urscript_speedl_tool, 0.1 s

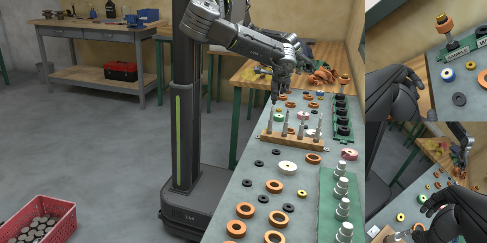R 332 403 1024, 1 100 0, 31 0 95, 30, tips 13 18 104, 20 60 106, 5 60 105, -9 33 56, -18 32 50. L 649 476 1553, -2 99 -16, -99 0 13, 24, tips 13 -14 91, 14 -63 91, 5 -37 62, -8 -33 55, -18 -33 50. Base. Camera 563, 0 43 90, 100 0 0

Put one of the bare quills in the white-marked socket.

speedl(in_tool([-0.001, -0.005, 0.002, 0.00, 0.00, 0.00]), a=5) # right
rq_move(176) # right
set_thumb([-0.004, -0.009, 0.010]) # right
set_index([0.000, 0.000, 0.000]) # right
set_middle([0.000, 0.000, 0.000]) # right
set_ring([0.000, 0.000, 0.000]) # right
set_little([0.000, 0.000, 0.000]) # right
speedl(in_tool([0.050, -0.017, 0.091, 0.02, 0.08, -0.13]), a=5) # left
rq_move(172) # left
set_thumb([0.000, 0.000, 0.000]) # left
set_index([0.000, 0.000, 0.000]) # left
set_middle([0.000, 0.000, 0.000]) # left
set_ring([0.000, 0.001, 0.009]) # left
set_little([0.000, 0.000, 0.000]) # left
set_base([0.000, 0.000, 0.00])
